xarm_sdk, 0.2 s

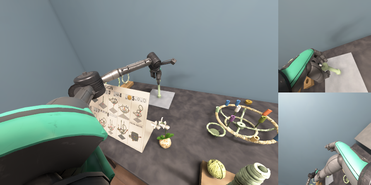R 471 -223 535, 12 99 4, 99 -12 -5, 96, tips 15 -12 123, 21 106 124, 4 106 125, -13 107 122, -28 104 102. L 634 473 157, 1 0 -100, -78 -62 0, 30, tips 15 -25 124, 23 -70 125, 6 -69 125, -10 -40 64, -22 -40 57. Base. Head 48 28. Camera 151 68 523, 48 66 -57, 73 -67 -15
right.set_servo_cartesian([470.8, -222.5, 535.5, -50.6, -86.3, -46.2])
right.set_gripper_position(850)
right.move_thumb(15.0, -12.0, 123.1)
right.move_index(21.1, 105.6, 124.2)
right.move_middle(4.0, 106.3, 125.3)
right.move_ring(-12.5, 106.7, 121.6)
right.move_little(-28.1, 104.4, 102.2)
left.set_servo_cartesian([634.4, 473.2, 157.3, -179.7, -0.5, -51.4])
left.set_gripper_position(266)
left.move_thumb(15.0, -24.5, 123.7)
left.move_index(23.2, -70.3, 125.0)
left.move_middle(5.8, -68.8, 124.8)
left.move_ring(-9.8, -40.5, 63.7)
left.move_little(-22.0, -39.7, 56.7)
base.move(0.0, 0.0, 0.0)
head.move(48.3, 27.6)

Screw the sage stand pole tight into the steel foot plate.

right.set_servo_cartesian([471.0, -222.7, 535.0, -51.1, -86.3, -45.8])
left.set_servo_cartesian([636.6, 474.2, 155.9, -179.7, 0.1, -25.4])
left.set_gripper_position(267)
left.move_thumb(14.8, -24.5, 124.7)
left.move_index(23.2, -69.8, 125.1)
left.move_middle(6.7, -69.5, 125.6)
left.move_ring(-9.6, -40.4, 64.9)
left.move_little(-21.6, -39.5, 58.1)
base.move(-0.2, -0.2, 0.0)
head.move(48.2, 27.5)
